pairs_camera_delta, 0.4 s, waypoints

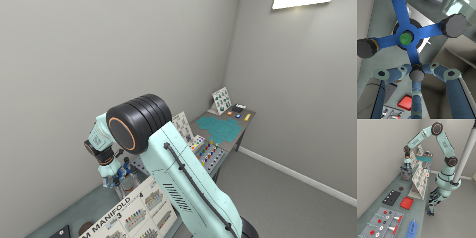R -322 314 614, 0 85 53, 72 36 -59, 25, tips 0 -19 147, 18 10 147, -18 11 147. Base. Camera 804, 0 -85 -53

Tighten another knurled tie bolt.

position x=+0 y=+1 z=+0 rotation rx=+0.0 ry=+38.5 rz=+24.1 grip=-16 thumb thumb_x=+0 thumb_y=+13 thumb_z=-6 index index_x=-17 index_y=-10 index_z=-9 middle middle_x=+17 middle_y=-10 middle_z=-10 | base forward=+0 left=+0 turn_left=+0.0
